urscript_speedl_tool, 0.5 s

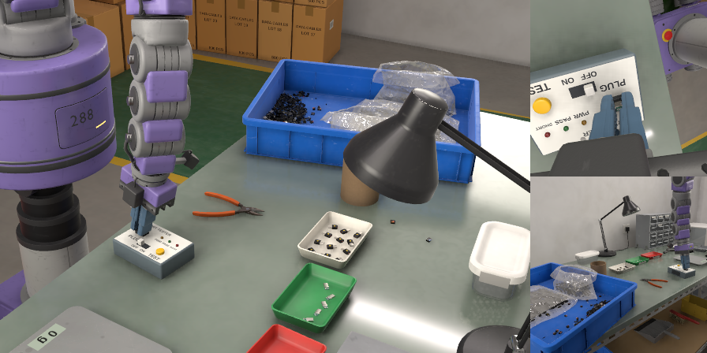R -220 740 1109, -21 96 16, -76 -27 60, 8. Base. Camera 798, 1 49 87, 100 -2 0

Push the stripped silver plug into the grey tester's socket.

speedl(in_tool([-0.003, -0.001, -0.002, 0.02, 0.00, 0.00]), a=5)
rq_move(254)
set_base([0.000, 0.000, 0.000])
